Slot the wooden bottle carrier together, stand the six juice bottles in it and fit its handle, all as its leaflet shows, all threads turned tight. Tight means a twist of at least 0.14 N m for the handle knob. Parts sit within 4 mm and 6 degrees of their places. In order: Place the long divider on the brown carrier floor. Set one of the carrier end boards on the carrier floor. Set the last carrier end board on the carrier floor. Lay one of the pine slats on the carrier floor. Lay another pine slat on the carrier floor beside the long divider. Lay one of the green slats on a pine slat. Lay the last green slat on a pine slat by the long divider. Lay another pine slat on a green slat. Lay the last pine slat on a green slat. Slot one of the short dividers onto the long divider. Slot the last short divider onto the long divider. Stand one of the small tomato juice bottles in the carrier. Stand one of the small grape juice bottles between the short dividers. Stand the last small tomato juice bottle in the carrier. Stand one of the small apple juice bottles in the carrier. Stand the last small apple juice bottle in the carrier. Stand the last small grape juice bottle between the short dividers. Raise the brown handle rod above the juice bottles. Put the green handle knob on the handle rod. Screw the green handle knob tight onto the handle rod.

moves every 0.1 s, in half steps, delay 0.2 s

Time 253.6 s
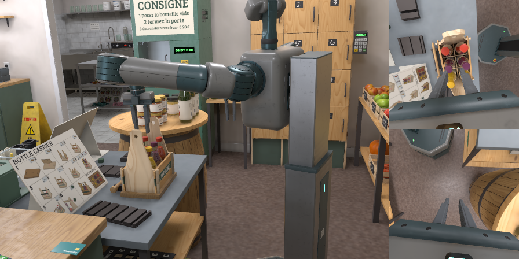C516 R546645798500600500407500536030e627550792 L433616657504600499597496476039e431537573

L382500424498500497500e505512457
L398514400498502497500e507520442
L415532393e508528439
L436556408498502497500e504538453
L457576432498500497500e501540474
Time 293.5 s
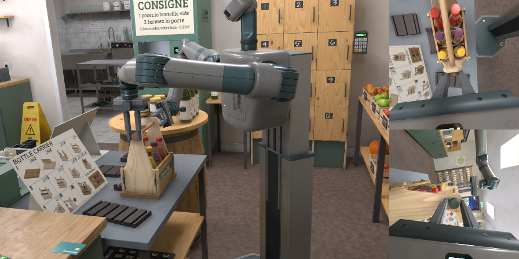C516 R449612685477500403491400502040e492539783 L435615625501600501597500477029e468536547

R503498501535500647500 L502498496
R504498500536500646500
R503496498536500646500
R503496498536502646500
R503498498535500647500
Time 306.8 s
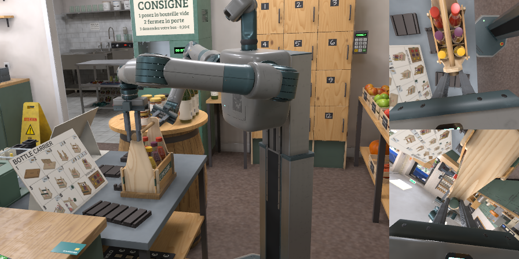C516 R448612684477500403594528478031e498542785 L435615625501600501597500477029e468536547

R503498501466500357500
R504498500467500359500
R504498500467500359500
R503498498467500359500
R502498499466500357500
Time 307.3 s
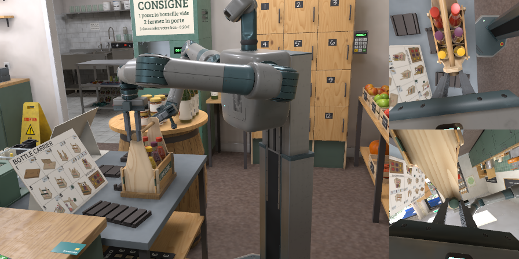C516 R448612684477500403573434483031e494540784 L435615625501600501597500477029e468536547

R502498499466500357500
R503498501466500357500e488496496
R503498501466500357500
R503498501466500357500
R504498500468500365500
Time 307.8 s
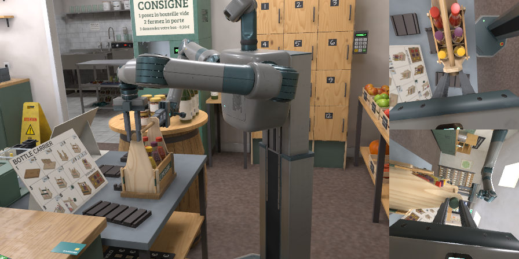C516 R448612684477500403486401503031e491539783 L435615625501600501597500477029e468536547

R504498500475500401500
hold
hold
hold
hold
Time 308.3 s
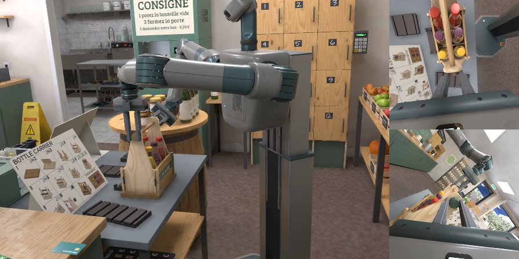C516 R448612684477500403425436518031e489538782 L435615625501600501597499477029e468536547

hold
R502498499500500500510
R502498499500500500509
hold
hold
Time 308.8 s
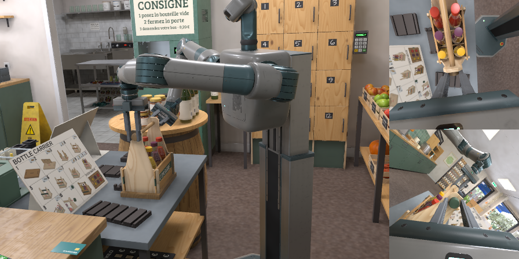C516 R448612684477500403424437518040e489538782 L434615625501600501597500477029e469536547

R503498498501500506500
R503498498509500539500
R503498498519500575500
R503496501525500604500
R503496501529500618500
R503498501529500622500
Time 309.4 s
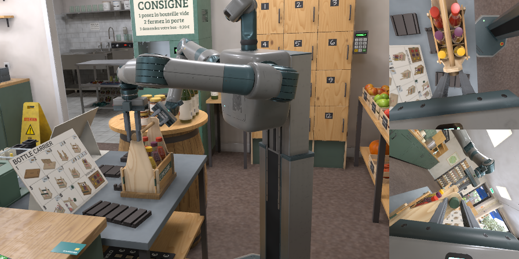C516 R448612684477500403447416513040e490538782 L434615625501600501597500477029e469536547

R503498498530500624500
R503498498530500624500e516516507
R503498498529500618500
R503498498522500587500
R502498496
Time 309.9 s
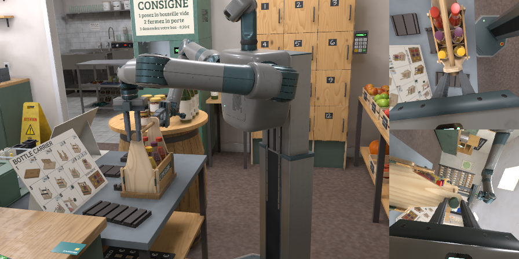C516 R448612685477500403527404494040e493539784 L434615625501600501597500477029e468536547

hold
R502498496501500506500
hold
R502498499500500500460
hold
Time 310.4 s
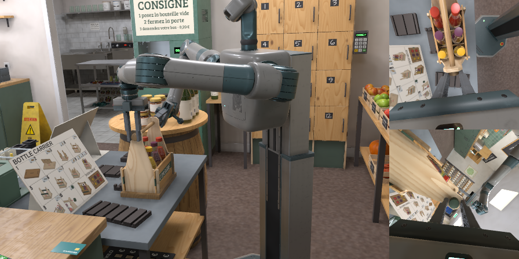C516 R448612684477500403547412489040e494540784 L434615625501600501597500477029e468536547

hold
hold
R504498500500500496500
R504498500493500469500
R504498500485500439500
R502498499479500419500
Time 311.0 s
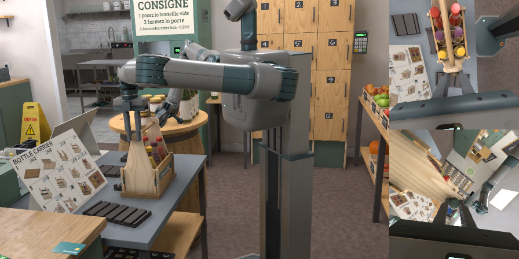C516 R448612684477500403544411490031e494540784 L435615625501600501597500477029e468536547

R502498499478500413500
R502496499479500415500
R502496499480500416500
R504498500480500416500
R504498500479500419500
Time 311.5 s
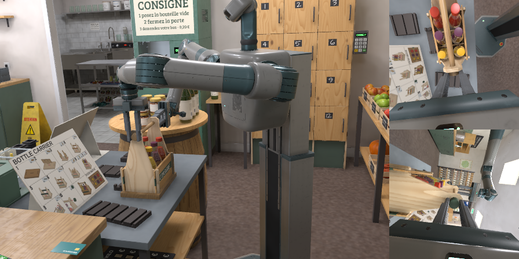C516 R448612684477500403490401502031e492539783 L435615625501600501597499477029e468536547

R504498500486500441500
R502498499491500466500
hold
L502498499500500504500
hold
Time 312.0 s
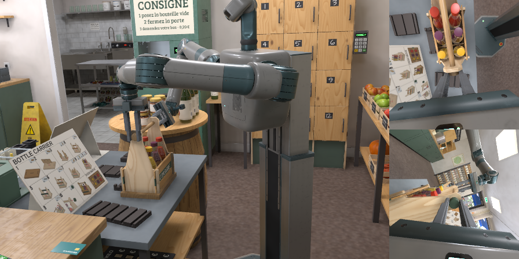C516 R448612684477500403455411511031e490538783 L435615625502600501597499477029e468536547

hold
hold
R503498498501500497520 L502498499500500500521
hold
hold
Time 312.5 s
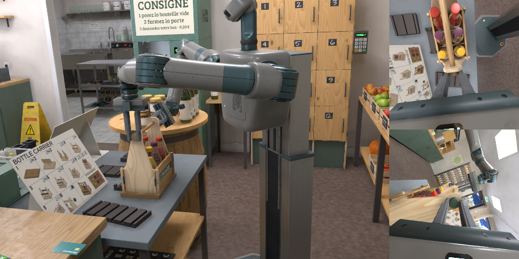C516 R448612684477500403455412511039e490538783 L434615625501600501597500477037e468536547

hold
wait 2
R505496513 L502492487
R510496529 L498484473
R514492547 L494474459
R520488560 L491466447
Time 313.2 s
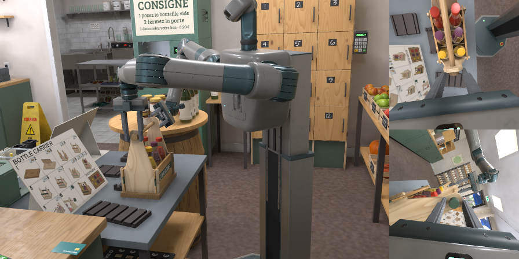C516 R448612685477500403454412511051e491537783 L434615624501600501597499477050e469535546

R521478574e523464500 L488456437
R524470583 L486446427
R522462580498500501500 L484434423
R521460569 L485426420
R516470546 L486428427
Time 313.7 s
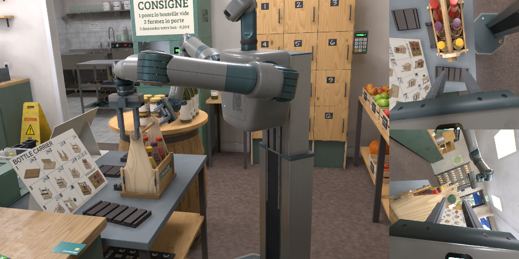C516 R452609698477501403454412511051e495529782 L432608613501600501597500477050e473531536

R510482524 L489438439
L492458460
hold
hold
L502496496
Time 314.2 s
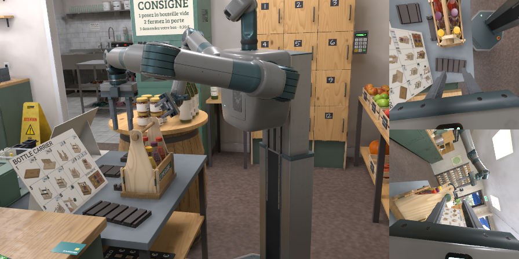C516 R454605706477500403454412511051e497525782 L429596601501600501597500477050e477526530

hold
hold
hold
hold
hold
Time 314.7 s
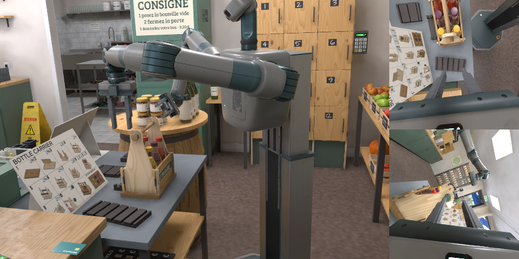C516 R454605706477500403454412511051e497525782 L429595601501600501597499477050e477526529

hold
hold
hold
hold
hold
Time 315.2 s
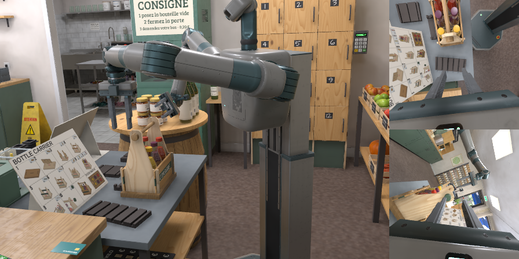C516 R454605706477500403454412511051e497525782 L429595601501600501597499477050e477526529

done
